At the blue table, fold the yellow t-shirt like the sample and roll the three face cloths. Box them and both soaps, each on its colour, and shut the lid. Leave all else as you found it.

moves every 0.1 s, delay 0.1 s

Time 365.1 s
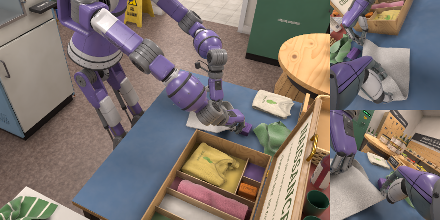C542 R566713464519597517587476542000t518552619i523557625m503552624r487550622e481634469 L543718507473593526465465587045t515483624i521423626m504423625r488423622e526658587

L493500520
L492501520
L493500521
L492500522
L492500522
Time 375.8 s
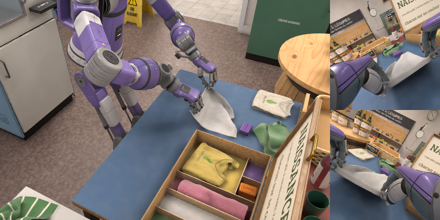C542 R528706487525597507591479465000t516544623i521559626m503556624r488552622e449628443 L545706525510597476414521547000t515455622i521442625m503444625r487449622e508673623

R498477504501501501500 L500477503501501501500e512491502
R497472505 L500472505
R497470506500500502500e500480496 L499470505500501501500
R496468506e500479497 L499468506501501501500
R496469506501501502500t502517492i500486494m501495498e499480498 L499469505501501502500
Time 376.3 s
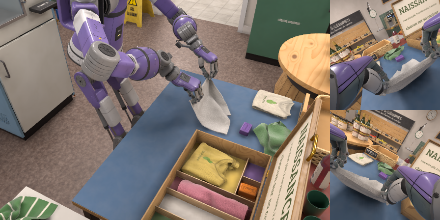C542 R527691490523597508591481464000t516544623i521559626m503556624r488552622e448620442 L544691527509597477415519549000t515455622i521442625m503444625r487449622e514668624

R496468506t502516493i500487495e498481498 L499467505
R497466506e498480498 L498466506501500502500
R497464507501500501500e497479498 L498464506500500502500
R497461506502500501500t501517493i498486495e495477499 L498461506500500502500
R497460506502500501500t501516493i498487495 L497461506500500502500
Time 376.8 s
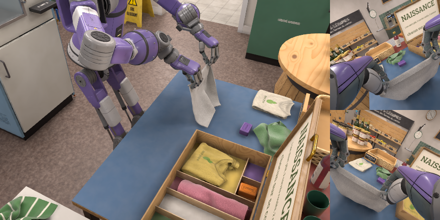C542 R525673493522597510591483463000t516544623i522559626m504556625r488552622e446609441 L543673530506597477414517549000t515455622i521442625m503444625r487449622e520662622

R496464506502500501500 L495464507500501502500
R494471506502499501500 L494471507500501502500
R491481507502499502500 L492480507500500503500
R488491507502500502500 L488490507500500503500
R486498507503500502500 L486499508500500504500
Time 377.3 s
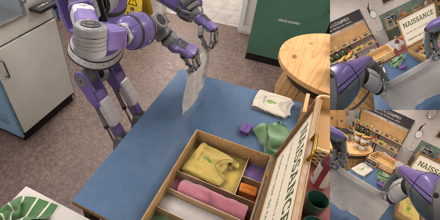C542 R522660496519597513592487463000t516544623i521559626m504556625r488552622e444603440 L540660533502597477414513549000t515455622i521442625m503444625r487449622e524658620

R487502507503500502500e495498499 L487503507500500503500
R492503504 L492503505
L497501502
R500501500
R500500500
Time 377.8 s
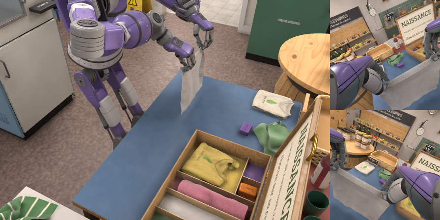C542 R517661498517597516592490462000t516544623i521559626m504556625r488552622e442602440 L535661536499597477414511550000t515455622i521442625m503444625r487449622e523658622

hold
hold
hold
hold
hold
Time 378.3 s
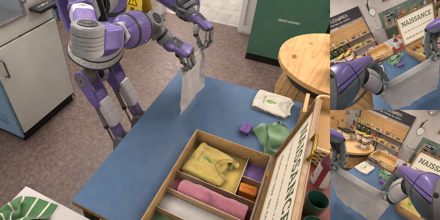C542 R517661498517597516592490462000t516544623i521559626m504556625r488552622e442602440 L535661536499597477414511550000t515455622i521442625m503444625r487449622e523658622

hold
hold
hold
hold
hold
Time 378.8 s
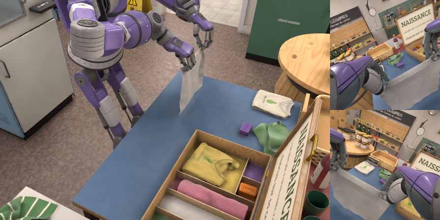C542 R517661498517597516592490462000t516544623i521559626m504556625r488552622e442602440 L535661535499597477414511550000t515455622i521442625m503444625r487449622e523658622

hold
hold
hold
hold
hold
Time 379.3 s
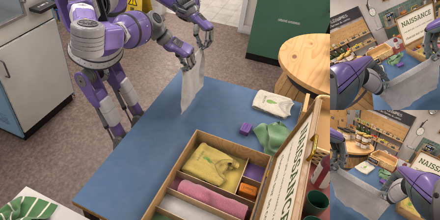C542 R517661498517597516592490462000t516544623i521559626m504556625r488552622e442602440 L535661535499597477414511550000t515455622i521442625m503444625r487449622e523658622

hold
hold
hold
hold
hold
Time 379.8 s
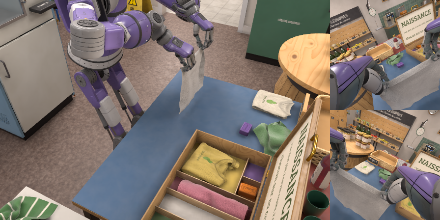C542 R517661498517597516592490462000t516544623i521559626m504556625r488552622e442602440 L535661535499597477414511550000t515455622i521442625m503444625r487449622e523658622

hold
hold
hold
hold
hold
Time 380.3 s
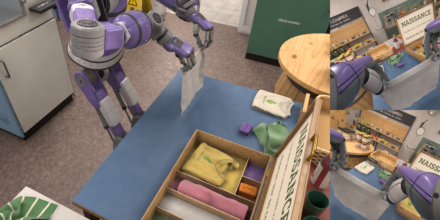C542 R517661498517597516592490462000t516544623i521559626m504556625r488552622e442602440 L535661535499597477414511550000t515455622i521442625m503444625r487449622e523658622

hold
hold
hold
hold
hold
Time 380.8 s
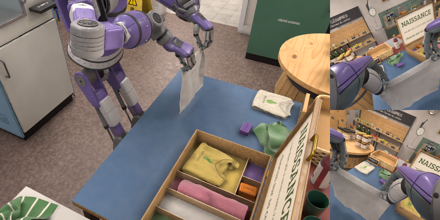C542 R517661498517597516592490462000t516544623i521559626m504556625r488552622e442602440 L535661535499597477414511550000t515455622i521442625m503444625r487449622e523658622

hold
hold
hold
hold
hold
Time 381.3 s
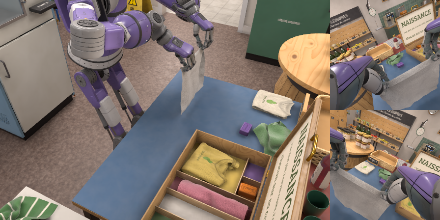C542 R517661498517597516592490462000t516544623i521559626m504556625r488552622e442602440 L535661535499597477414511550000t515455622i521442625m503444625r487449622e523658622

hold
hold
hold
hold
hold
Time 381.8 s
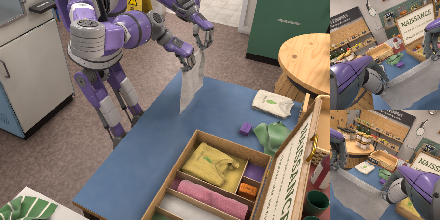C542 R517661498517597516592490462000t516544623i521559626m504556625r488552622e442602440 L535661535499597477414511550000t515455622i521442625m503444625r487449622e523658622

hold
hold
R500505500 L500505500
R500511500 L501511500
R501517499 L502517499
R503520498 L504520498501500501500
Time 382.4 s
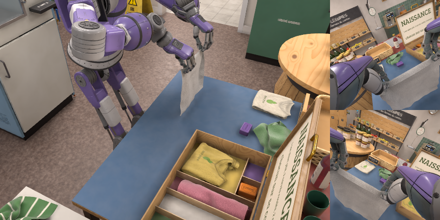C542 R517665498517597516592490462000t516544623i521559626m504556625r488552622e443605440 L536665535499597477414511550000t515455622i521442625m503444625r487449622e521660624

R507521496500500501500 L507521497
R510522495500500502500 L510521495502500501500
R513520494500500503500e511505503 L513521494502500501500
R514520493t502518492i499485495e511505503 L514520493502500501500
R515518492499500502500e511505503 L514519492
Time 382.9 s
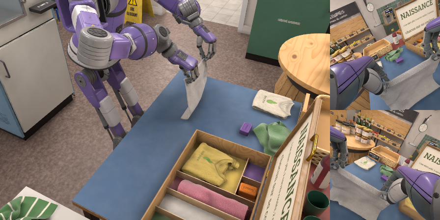C542 R523675496514598515592493462000t516544623i521558626m504556625r488552622e447609441 L541676533497598480414507550000t515455622i521443625m503444625r487449622e519662624

R514519492499500502500t502522489i499483493m500493497e510508503 L514518492501500501500
R515518492t503527486i499481491m500492496e511506504 L515518492502500501500
R515517492500500501500t502523489i499483493m501494497 L516517493
R516517492499500501500t503526486i499481491m501492496 L516517492501500500500
R516517492499500502500t504530483i498478490m501491496 L516517492501500500500
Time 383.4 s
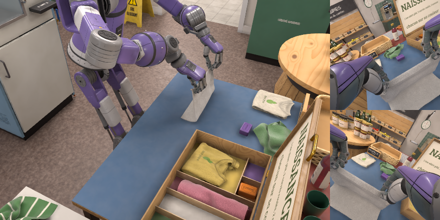C542 R530684492511598515593495463000t516544623i522558626m504556624r488552622e451612442 L548684529495598482414505550000t515456622i521443625m503444625r487449622e519664621

R516517492t504533480i497476489m500490495 L516517491502500500500e503499492
R516517491t505536477i495476488m501489494 L517516492
R516516491499501500500 L516516492
R516516492i498475488 L516516492500500499500
R516516492 L516516492500499498500
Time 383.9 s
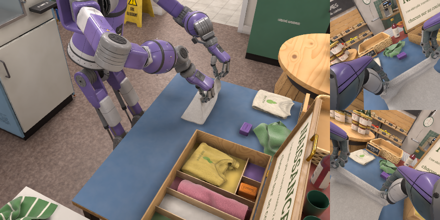C542 R538693488509599513593496462000t516545623i522557625m505555624r488552622e457616445 L556693525495599484414503550000t515456622i521443625m503444625r487449622e520664617

R516516491499500499500 L516516492
R516516491 L516516492500500499500
R516515491499500499500i499475487e511507507 L517516492500500498500
R517516491499500499500e512507508 L517516492
R517515491498500498500e511508508 L517516492
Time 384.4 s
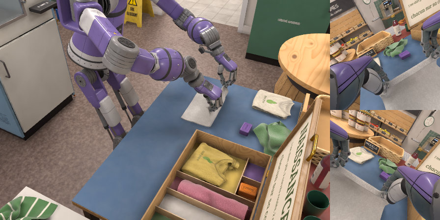C542 R547701484510599512593495462000t516545622i521557625m505555624r488552622e463621449 L565701521497599485414505550000t515455622i521443625m503444625r487449622e520665612

R516516491498500498500 L517515492499500498500
R516515491498500497500 L517515492498500496500
R518515490497500494500 L518516492497500493500
R519515490495501492500 L519516491496499491500
R518516490495501490500 L519516491496499491500
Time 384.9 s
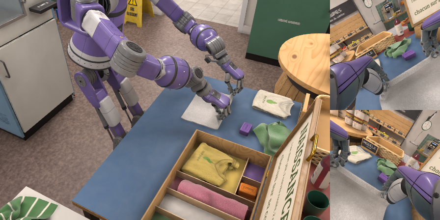C542 R556709480516598508592488463000t516545622i521557625m505556624r488552622e467626453 L574709516504598482414513550000t515455622i521442625m503444625r487449622e520667607

R517515490495500490500 L517515492495500491500i498526487
R512515493495500490500 L513514494495500489500
R508513495494501489500 L509513496494499488500m501513494
R505512497494501488500e493525507 L505512498494499488500
R503510498494501488500 L503511499494499489500
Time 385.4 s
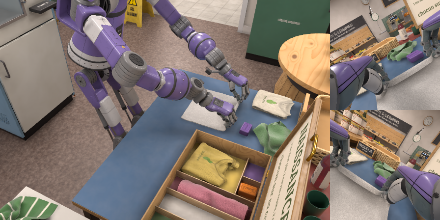C542 R563716476533594499588469464000t516546622i521557625m505556624r488552622e467639457 L582716513522594474418532547000t516455622i523442626m503445625r487449622e516671603

R502508499494500489500 L501508500495500490500
R500506499496500492500 L500506500496500492500
R500503500498500496500
R500501500499501498500t505533480i498476489m500490495
Rt503526486i499481492m500492497
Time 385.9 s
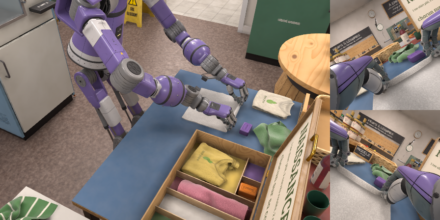C542 R565719475545589493583455467000t516546622i521557625m505556624r488552622e464648460 L583719512533589468423545545000t516455622i523442626m503446625r487449622e508676602

Rt502519491i498485494m500494498
Rt501515493i497488495m500495498
R499500500500500499500 L500500500499500499500
R498499500499500497500 L499499501498500497500
R497499500498499494500 L497499502496500494500
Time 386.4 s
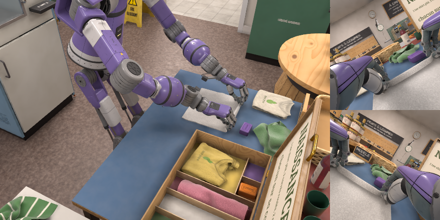C542 R565719475547588493582454466000t515544623i522557626m504556625r488552622e464649460 L583719512534588467423546544000t516455622i523442626m503446625r487449622e508676602

R496498501497499491500t502518492i498486495m500495498 L496498502495500492500
R494499502496500490500t503522489i498484493m500493497 L495498503494500491500
R494499503496500489500t504526487i498481492m500492497 L494498503493501490500
R493500504495500488500t504530483i498479490m501491495e492512504 L493500504492501489500
R491501504495500488500t505533480i498477489m501490495e493511505 L492500504493500488500
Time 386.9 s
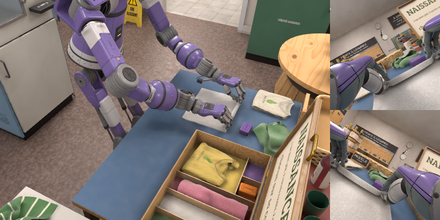C542 R563718476561579488573439470000t515545623i521557626m503556625r488552622e459654461 L581718513546578459432561540000t516455622i523442626m503445625r487449622e498682601

R490502505496500488500t506536477i497475487m501488494 L491501505494500489500
R491501504496500489500t505534479i495477489m501489495 L490503505495500491500
R492502504496500492500t504527485i497481491m502491496 L491505505496499493500
R495503503t505530482i498478489m502490495r500499500 L494505504497499496500
R498503501500500498500i497478490 L497503503
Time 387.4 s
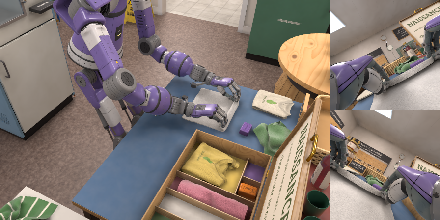C542 R558718478574565483561425475000t516546623i523557625m504556625r488551622e456660464 L576719515558565452443575533000t516454622i523442626m502445625r487449622e474687584

Rt503523488i497483493m500492496
R499501500500500500500t502516493i496488495m500495498 L500500500
Rt501515493
hold
hold
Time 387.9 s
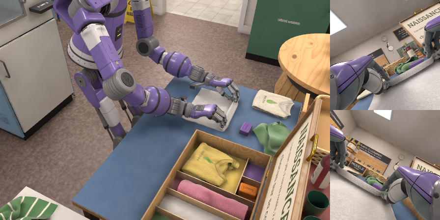C542 R558719478574565483561425475000t515545623i521557626m503556625r488551622e456661464 L576719515558565452443575533000t516454622i523442626m502445625r487449622e474687583

hold
L501500501
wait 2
Rt503520491i499485494m501493497
Rt504524488i498482492m501492496
R500500500500500501500t504526487i498481492 L501499501
R500499499502499505500t503519491i499485494m501493497r500501500 L502497500503501504500t503473485i497522490m502509495r500499500
R500498499505499509500t502505498i500492497m501497499r500504500 L502494499505501509500t501491496i498512496m502503498r500496500
R500497500506499512500t500493501i498499499m501500500r500506500 L500496501506501512500t500506502i499503499m501499500r500494500e556492563
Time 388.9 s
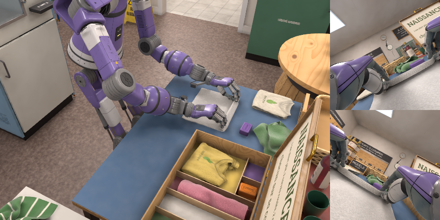C542 R558719478571569485564428474000t516545623i523557626m504556625r488551622e455660464 L577718515556568453441572535000t515454622i521442626m503445625r487449622e476688587

R499497500506499513500t499492501 L498501503506501513500t499509502i500502499m501498500r500495500e554483548
R499497499507498513500t499491501i499500499m500502500r500504500 L497501502507502514500t499510502i499501499m501497500r500496500
R499497499507498513500t499493501r500503500 L499500502508502514500t499508501
R500498501507498513500t500496500i500503500m500503500r500503500e507481490 L499500501507502513500i500498500m500497500r500497500
R499498501506499512500i500503501m500503500r500503500 L499499501506502512500t500501500i500498500
